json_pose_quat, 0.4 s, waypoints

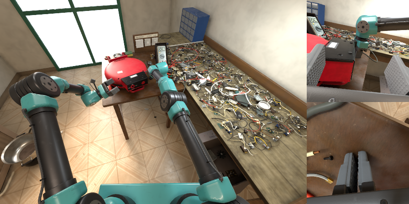R 868 -84 13, 7 -6 -100, -74 67 -9, 7. L 717 262 162, 49 -83 26, -86 -50 0, 94. Camera 48 -1 739, 66 -1 -75, -1 -100 0
{"right": {"position": [0.868, -0.084, 0.013], "rotation": [0.018, -0.404, 0.913, -0.041], "gripper": 0.007}, "left": {"position": [0.717, 0.262, 0.162], "rotation": [0.396, 0.528, -0.301, 0.688], "gripper": 0.094}}

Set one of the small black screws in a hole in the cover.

{"right": {"position": [0.868, -0.084, 0.016], "rotation": [0.018, -0.405, 0.913, -0.042], "gripper": 0.004}}
